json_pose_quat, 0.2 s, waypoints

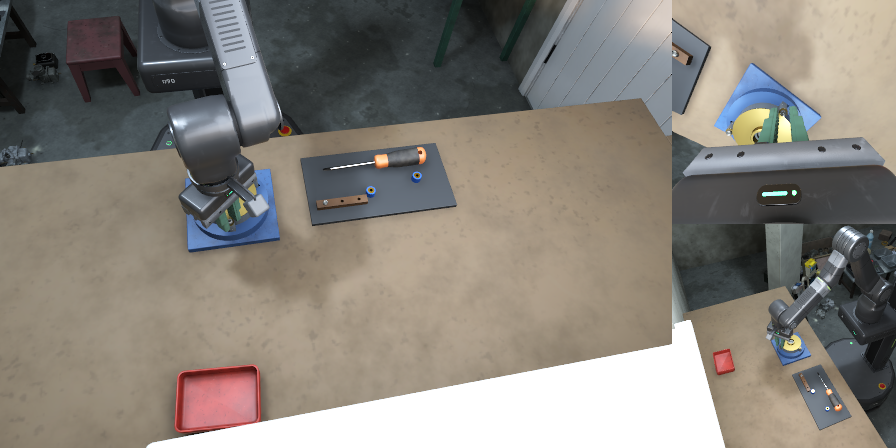R 597 46 70, 0 0 -100, 68 -73 0, 15. Base. Camera 986 120 750, -46 13 -88, 18 98 6
{"arm": {"position": [0.597, 0.046, 0.070], "rotation": [0.001, 0.930, 0.367, -0.001], "gripper": 0.015}, "base": [0.000, 0.000, 0.000]}

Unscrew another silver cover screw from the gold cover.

{"arm": {"position": [0.597, 0.047, 0.070], "rotation": [0.001, 0.994, 0.110, -0.002]}}
